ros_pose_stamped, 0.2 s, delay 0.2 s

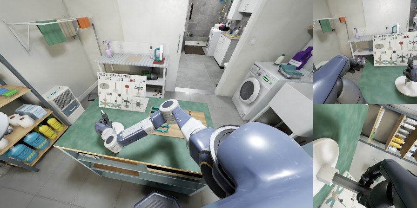R 616 29 980, 84 -43 -34, 45 89 -2, 14, tips 15 32 124, 24 61 125, 6 61 125, -11 43 56, -22 42 51. L 515 351 1168, 15 -58 -80, -92 21 -32, 96, tips 15 12 123, 21 -106 124, 4 -106 125, -13 -107 122, -28 -104 102. Base. Camera 106 -40 1532, 63 -36 -69, -50 -87 0
right_pose: {position: {x: 0.6159, y: 0.0288, z: 0.9803}, orientation: {x: 0.184, y: 0.799, z: -0.139, w: 0.556}}
right_gripper: {position: 0.0141}
right_thumb: {thumb_x: 0.0153, thumb_y: 0.0315, thumb_z: 0.1243}
right_index: {index_x: 0.0239, index_y: 0.0606, index_z: 0.1253}
right_middle: {middle_x: 0.0063, middle_y: 0.0606, middle_z: 0.1249}
right_ring: {ring_x: -0.0106, ring_y: 0.0430, ring_z: 0.0563}
right_little: {little_x: -0.0224, little_y: 0.0418, little_z: 0.0513}
left_pose: {position: {x: 0.5154, y: 0.3510, z: 1.1683}, orientation: {x: 0.554, y: -0.770, z: 0.294, w: 0.116}}
left_gripper: {position: 0.0960}
left_thumb: {thumb_x: 0.0150, thumb_y: 0.0120, thumb_z: 0.1231}
left_index: {index_x: 0.0211, index_y: -0.1057, index_z: 0.1242}
left_middle: {middle_x: 0.0040, middle_y: -0.1063, middle_z: 0.1253}
left_ring: {ring_x: -0.0125, ring_y: -0.1069, ring_z: 0.1216}
left_little: {little_x: -0.0281, little_y: -0.1044, little_z: 0.1022}
base: {forward: 0.0000, left: 0.0000, turn_left: 0.000}

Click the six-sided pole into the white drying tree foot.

right_pose: {position: {x: 0.6149, y: 0.0285, z: 0.9635}, orientation: {x: 0.184, y: 0.798, z: -0.140, w: 0.556}}
right_gripper: {position: 0.0004}
right_thumb: {thumb_x: 0.0183, thumb_y: 0.0615, thumb_z: 0.1112}
right_index: {index_x: 0.0212, index_y: 0.0451, index_z: 0.1192}
right_middle: {middle_x: 0.0054, middle_y: 0.0464, middle_z: 0.1180}
right_ring: {ring_x: -0.0107, ring_y: 0.0432, ring_z: 0.0561}
right_little: {little_x: -0.0215, little_y: 0.0414, little_z: 0.0513}
left_pose: {position: {x: 0.5148, y: 0.3510, z: 1.1685}, orientation: {x: 0.554, y: -0.770, z: 0.294, w: 0.116}}
base: {forward: 0.0001, left: 0.0000, turn_left: 0.000}
